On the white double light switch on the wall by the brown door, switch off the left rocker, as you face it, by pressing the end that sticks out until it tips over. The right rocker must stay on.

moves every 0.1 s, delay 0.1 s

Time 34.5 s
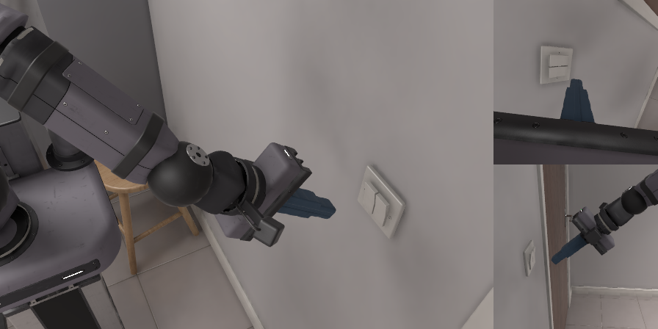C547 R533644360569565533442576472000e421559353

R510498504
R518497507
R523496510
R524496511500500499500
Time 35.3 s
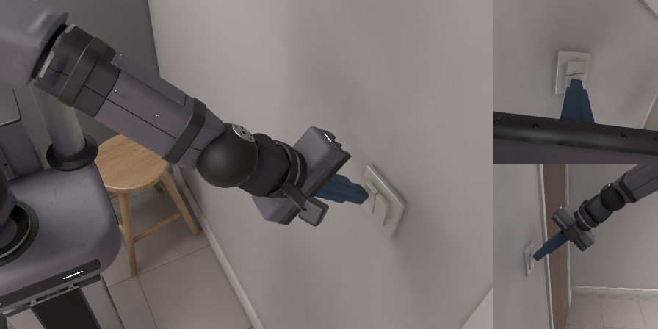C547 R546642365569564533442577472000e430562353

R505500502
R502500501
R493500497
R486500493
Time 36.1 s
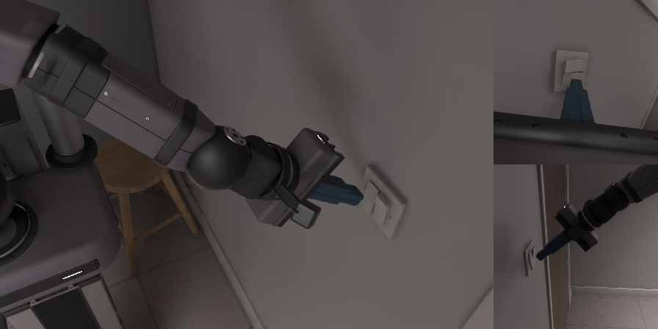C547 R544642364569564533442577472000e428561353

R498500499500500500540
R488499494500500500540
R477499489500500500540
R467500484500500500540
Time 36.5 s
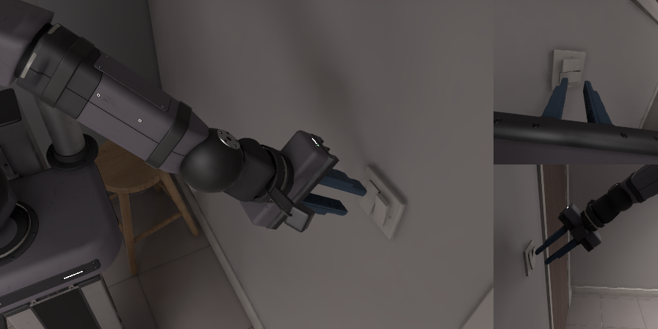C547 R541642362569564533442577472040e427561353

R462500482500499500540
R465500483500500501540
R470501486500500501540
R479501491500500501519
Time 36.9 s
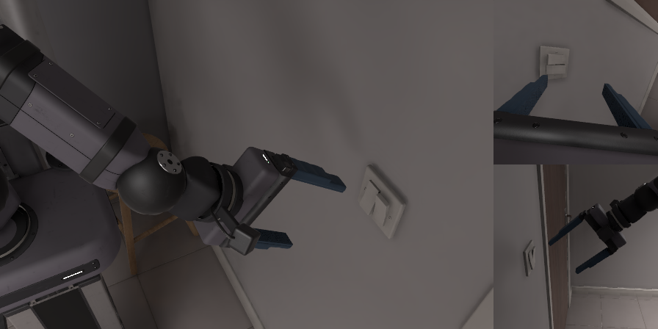C547 R525642355569564533442577472120e415558353

R487501494
R494501497
hold
hold
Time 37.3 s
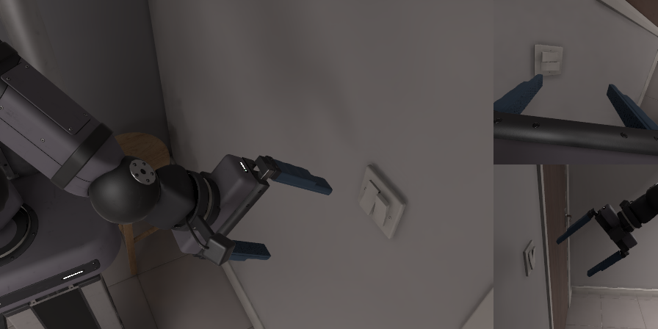C547 R520642353569564533442577472128e411558354

hold
hold
hold
hold
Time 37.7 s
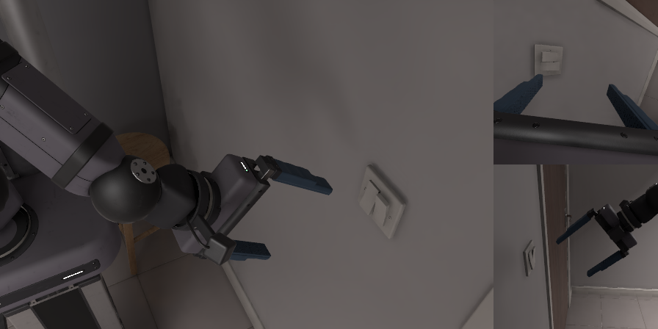C547 R520642353569564533442576472128e411558354

hold
hold
hold
hold
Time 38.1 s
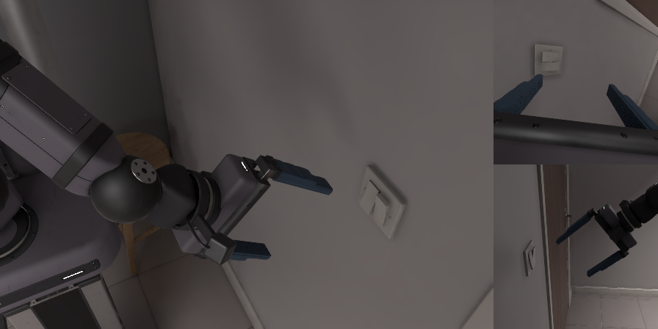C547 R520642353569565533442576472128e411558354

done
